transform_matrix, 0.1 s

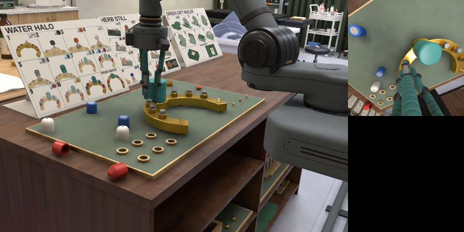R 585 -9 95, 0 0 -100, 28 -96 -1, 28. Base. Camera -78 850 426, 52 -78 -35, -82 -56 4
matrix: 0.959 0.284 -0.004 0.585 0.284 -0.959 0.004 -0.009 -0.003 -0.005 -1.000 0.095; gripper: 0.028
base: 0.000 0.000 0.000

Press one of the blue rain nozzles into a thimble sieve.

matrix: 0.959 0.285 -0.005 0.585 0.285 -0.959 0.004 0.024 -0.004 -0.005 -1.000 0.102; gripper: 0.057
